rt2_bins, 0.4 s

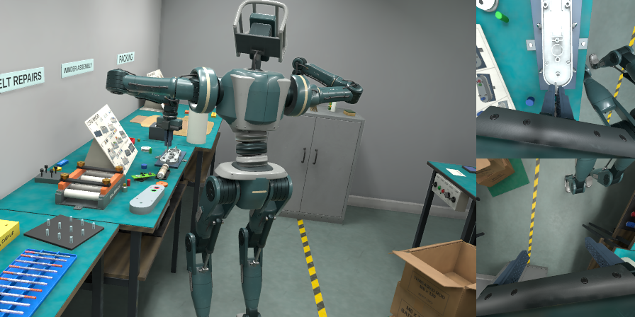R 308 -369 311, 0 0 -100, 0 100 0, 110. L 303 269 104, -1 0 -100, -63 -78 1, 5. Base. Camera -1493 722 644, 87 -40 -30, -38 -92 12

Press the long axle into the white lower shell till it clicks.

0 128 128 128 128 128 128 0 132 122 108 128 127 126 255 128 128 128
